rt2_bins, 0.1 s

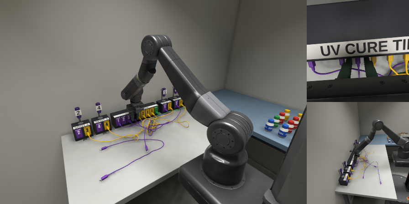R 692 74 47, 19 0 -98, 1 -100 0, 27. Base. Camera -173 452 585, 78 -48 -40, -53 -85 -2

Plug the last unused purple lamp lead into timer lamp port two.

0 126 129 131 128 128 128 193 128 128 128
